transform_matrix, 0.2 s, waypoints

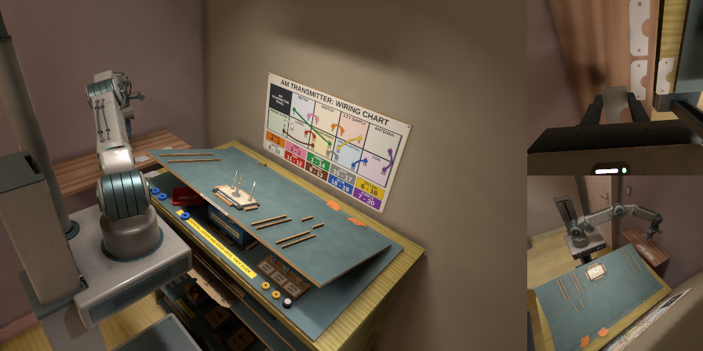R 336 649 969, 0 0 -100, 4 -100 0, 43. Base. Camera -188 -739 1700, 59 59 -56, 73 -68 7
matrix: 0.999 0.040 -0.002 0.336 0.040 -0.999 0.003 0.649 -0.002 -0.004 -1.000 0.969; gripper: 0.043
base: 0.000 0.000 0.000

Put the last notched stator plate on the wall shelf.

matrix: 0.999 0.038 -0.001 0.337 0.038 -0.999 0.007 0.650 -0.001 -0.007 -1.000 0.897; gripper: 0.038
